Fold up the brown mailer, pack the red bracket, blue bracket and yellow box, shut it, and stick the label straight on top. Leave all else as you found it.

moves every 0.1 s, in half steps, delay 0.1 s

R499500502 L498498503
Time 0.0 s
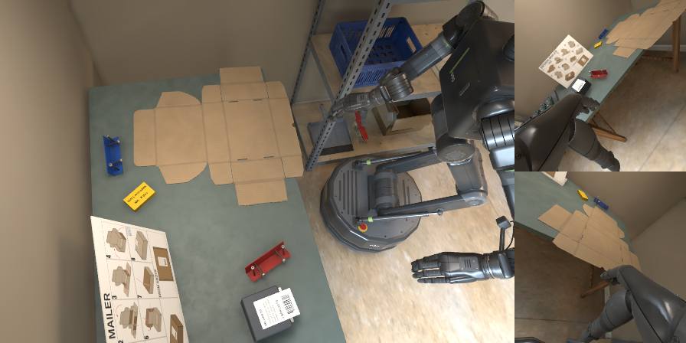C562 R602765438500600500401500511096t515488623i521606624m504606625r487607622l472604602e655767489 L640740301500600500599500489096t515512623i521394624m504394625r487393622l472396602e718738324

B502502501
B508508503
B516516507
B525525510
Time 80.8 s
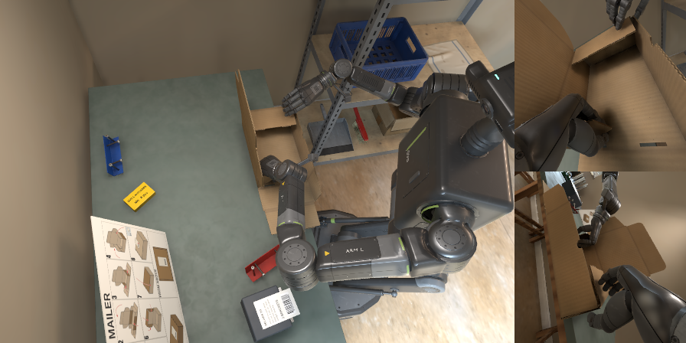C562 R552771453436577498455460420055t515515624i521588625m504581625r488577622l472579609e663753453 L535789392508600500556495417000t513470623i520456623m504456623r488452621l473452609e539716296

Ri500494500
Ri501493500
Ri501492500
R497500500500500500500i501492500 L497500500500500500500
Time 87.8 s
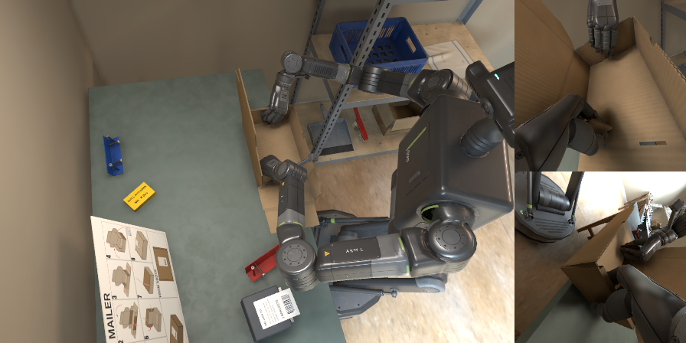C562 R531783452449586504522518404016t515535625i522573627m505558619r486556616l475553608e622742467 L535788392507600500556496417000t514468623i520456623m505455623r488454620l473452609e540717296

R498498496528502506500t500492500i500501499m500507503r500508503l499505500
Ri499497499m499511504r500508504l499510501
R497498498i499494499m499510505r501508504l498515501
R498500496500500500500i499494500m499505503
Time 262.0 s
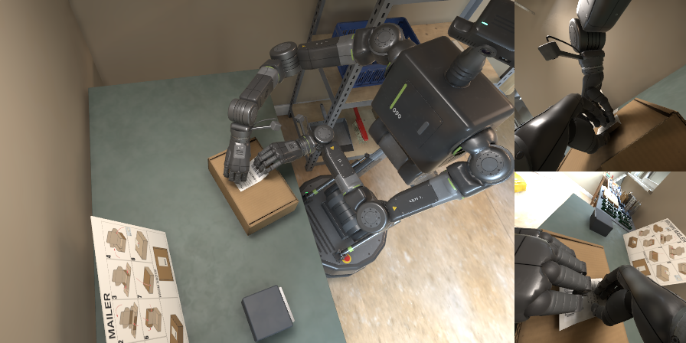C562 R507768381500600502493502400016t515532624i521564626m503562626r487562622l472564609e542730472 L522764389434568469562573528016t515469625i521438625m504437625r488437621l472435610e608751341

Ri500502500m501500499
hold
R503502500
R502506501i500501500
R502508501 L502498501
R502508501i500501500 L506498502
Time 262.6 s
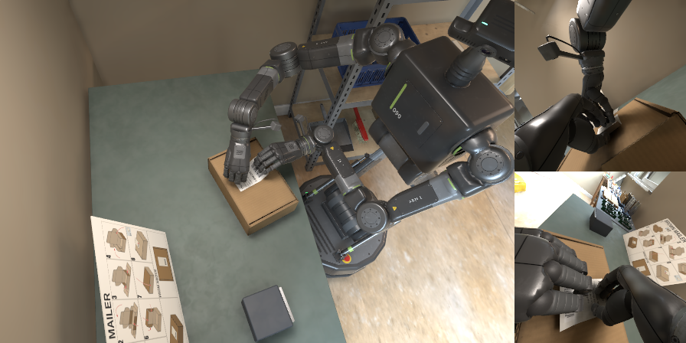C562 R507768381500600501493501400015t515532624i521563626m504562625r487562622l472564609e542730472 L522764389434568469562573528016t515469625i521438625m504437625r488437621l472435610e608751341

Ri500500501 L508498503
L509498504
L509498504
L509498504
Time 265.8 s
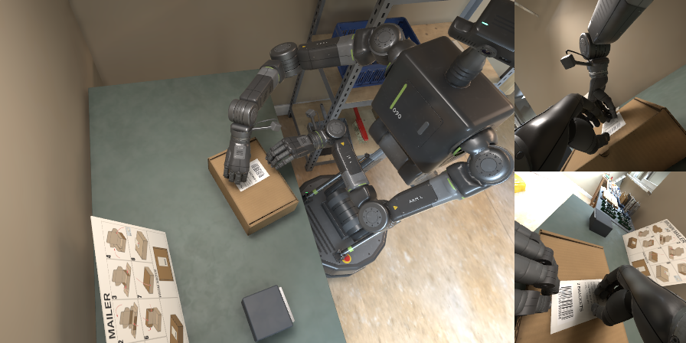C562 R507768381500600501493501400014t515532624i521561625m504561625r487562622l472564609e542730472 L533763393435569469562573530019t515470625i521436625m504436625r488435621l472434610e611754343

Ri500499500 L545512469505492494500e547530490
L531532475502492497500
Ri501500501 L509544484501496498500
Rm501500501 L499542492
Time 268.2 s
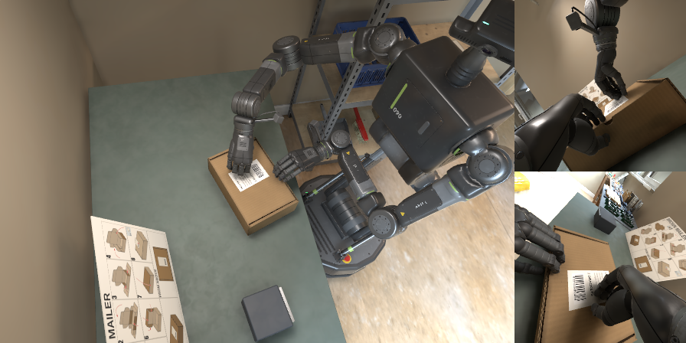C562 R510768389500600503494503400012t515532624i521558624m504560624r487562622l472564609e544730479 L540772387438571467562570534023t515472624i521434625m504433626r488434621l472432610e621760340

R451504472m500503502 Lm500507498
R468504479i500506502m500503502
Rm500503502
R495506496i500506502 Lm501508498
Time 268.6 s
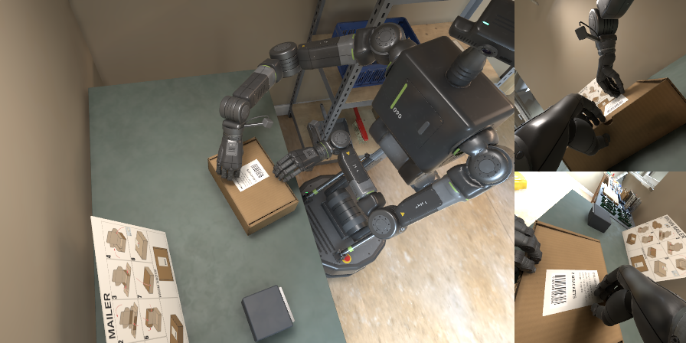C562 R501768384500600503494503400013t515532624i521559625m504560625r487562622l472564609e541729471 L539772387438571467562570534023t515472624i521435625m504433626r488434621l472432610e621760340

Ri500507502m500504502
hold
R498486506t500495500i500513501m500510501r500506500l500506500 L506488499t500506500i500494500m500502498r500494500l500494500
R499448519t500489500i500521500m500516500r501509500l500510500 L518454506t500509500i500489501m500498499r500491500l500491500
R500416537t500488500i500518499m500516499r501509500l501511500 L532422504i500491500m500495499
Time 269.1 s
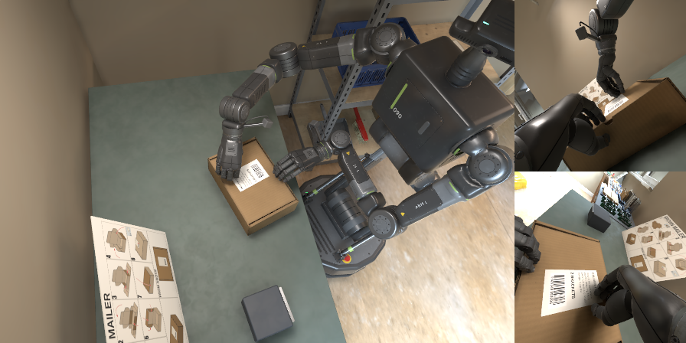C562 R501767384500600504494504400018t515531624i521564626m504564626r487563622l472565609e541729471 L540772387438571467563570534024t515473625i521433625m504434625r488433621l472431610e621760340

R503404557i500504499m500506499r500508500 L543408492i500497500m500492501e514508501
R503420577i500497500m500499500 L549418467e540520492
R502432588i500495500l500501500 L550432442m500496501e547518473
R500444594 L549442427e537506450
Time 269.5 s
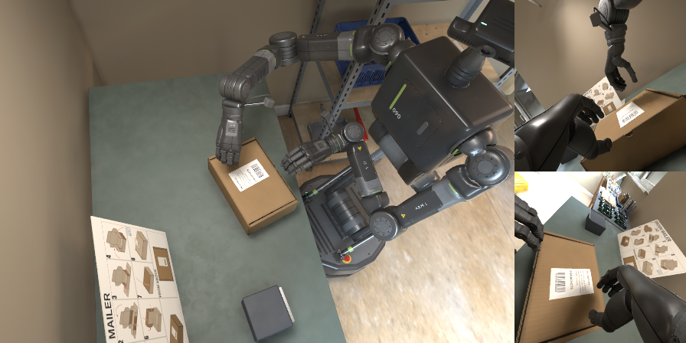C562 R501752394500600504494504400042t515519624i521577625m504576625r488574622l473576609e540722479 L547757385439572468563569535039t515480624i521425625m504427625r488425621l472423610e624761340

R498448598 L546448420e526496437
R498460578 L536460437e519492450
R499478542 L520478465
R502494511
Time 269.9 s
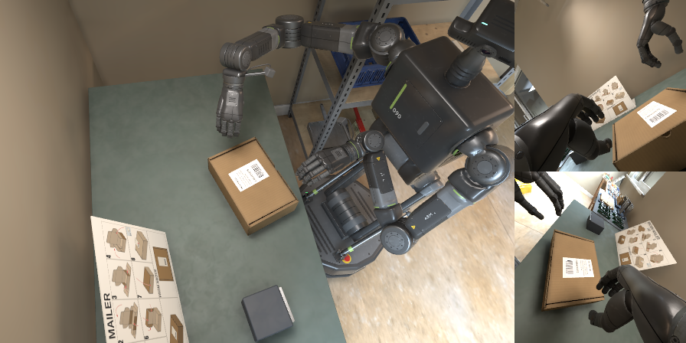C562 R500742412500600504494504400041t515519624i521575625m504574625r487575622l473576609e543716492 L556747372439572468563569535040t515481624i521426626m504425625r488425621l472423610e630762329

hold
hold
hold
hold
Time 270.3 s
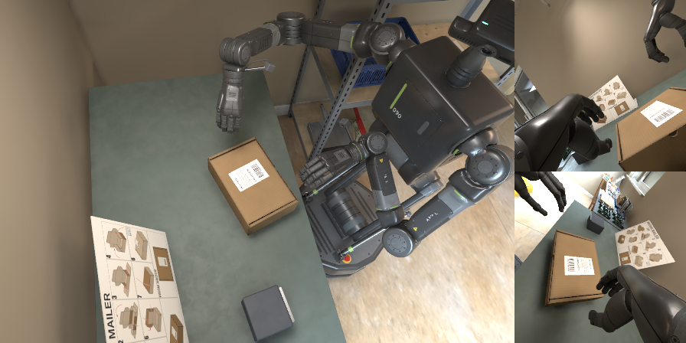C562 R500741414500600504494504400041t515519624i521575625m504574625r487575622l473576609e544716494 L556746371439572467563569535040t515481624i521426626m504425625r488425621l472423610e631761328

hold
hold
L501498498
hold
hold
R502498497
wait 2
R501498498
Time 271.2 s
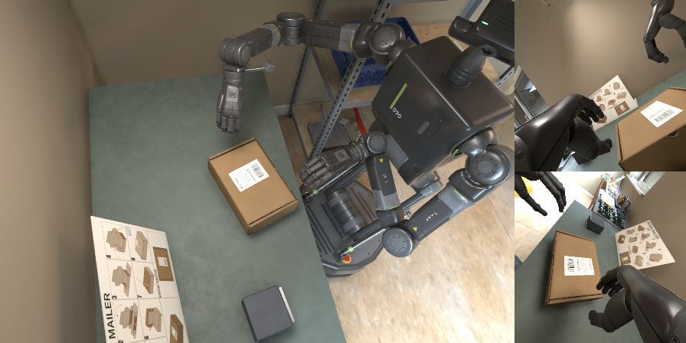C562 R500741414500600504494504400041t515519624i521575625m504574625r487575622l473576609e544716493 L556746371439572467563569535040t515481624i521426626m504425625r488425621l472423610e631761329

hold
hold
hold
hold
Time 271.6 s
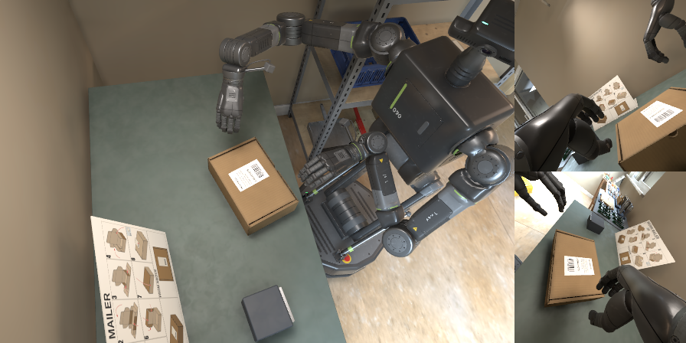C562 R500741414500600504494504400041t515519624i521575625m504574625r487575622l473576609e544716493 L556746371439572467563569535040t515481624i521426626m504425625r488425621l472423610e631761329

hold
hold
hold
hold
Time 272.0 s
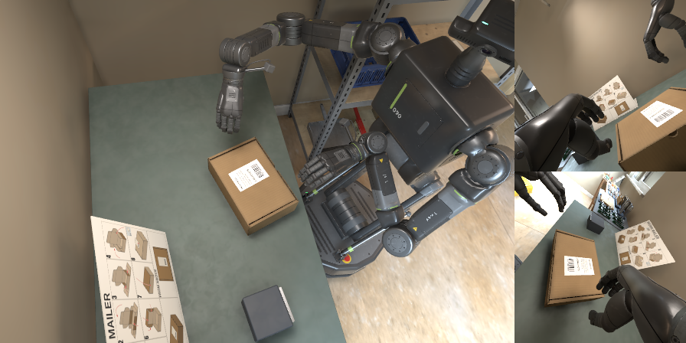C562 R500741414500600504494504400041t515519624i521575625m504574625r487575622l473576609e544716493 L556746371439572467563569535040t515481624i521426626m504425625r488425621l472423610e631761329

done
